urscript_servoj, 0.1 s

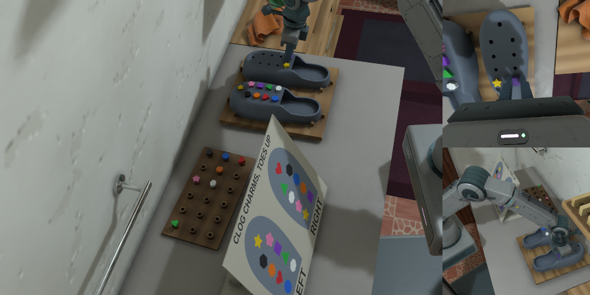R joints 57 46 12 85 -7 45 -28, 461 -456 102, 10 -3 -99, -28 -96 0, 16. Torso joints 592. Base. Camera 564 863 1272, 7 -63 -77, -100 -1 -8
servoj([1.0023, 0.7980, 0.2030, 1.4879, -0.1254, 0.7812, -0.4931])
rq_move(217)
set_torso([0.592])
set_base([0.000, 0.000, 0.0000])

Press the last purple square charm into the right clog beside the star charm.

servoj([1.0012, 0.7950, 0.2034, 1.4856, -0.1243, 0.7879, -0.4925])
rq_move(234)
set_base([0.000, 0.000, 0.0001])
